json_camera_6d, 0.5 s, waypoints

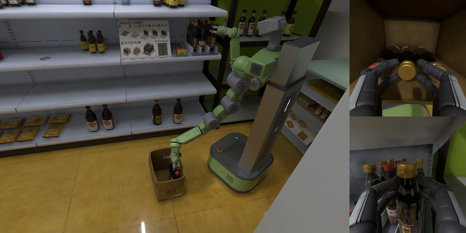R 344 -778 1654, -50 -50 71, 87 -26 42, 25, tips 18 -19 145, 18 21 145, -18 34 146, -18 -30 146. L 0 401 1529, -3 80 60, -28 -58 76, 38, tips 19 27 147, 18 -27 146, -18 -27 147, -18 27 147. Base. Camera 1489, 3 -80 -60
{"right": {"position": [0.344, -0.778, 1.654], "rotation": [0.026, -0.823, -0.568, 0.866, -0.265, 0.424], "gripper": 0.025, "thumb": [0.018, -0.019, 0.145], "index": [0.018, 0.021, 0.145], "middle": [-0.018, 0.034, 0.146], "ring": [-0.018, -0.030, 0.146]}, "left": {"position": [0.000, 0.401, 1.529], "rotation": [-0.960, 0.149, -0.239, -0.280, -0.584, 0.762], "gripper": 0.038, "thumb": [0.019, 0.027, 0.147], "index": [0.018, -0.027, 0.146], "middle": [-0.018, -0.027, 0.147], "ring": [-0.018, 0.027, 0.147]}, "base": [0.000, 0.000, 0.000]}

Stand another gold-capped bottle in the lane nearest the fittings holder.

{"right": {"position": [0.335, -0.796, 1.693], "rotation": [0.029, -0.818, -0.574, 0.866, -0.266, 0.423], "gripper": 0.010, "thumb": [0.019, 0.005, 0.133], "index": [0.018, -0.021, 0.121], "middle": [-0.018, -0.016, 0.120], "ring": [-0.018, 0.020, 0.116]}, "left": {"position": [0.001, 0.400, 1.529], "rotation": [-0.959, 0.143, -0.243, -0.280, -0.585, 0.761], "gripper": 0.039, "thumb": [0.019, 0.028, 0.147], "index": [0.018, -0.027, 0.147], "middle": [-0.018, -0.026, 0.147], "ring": [-0.018, 0.027, 0.146]}, "base": [0.000, 0.000, 0.000]}
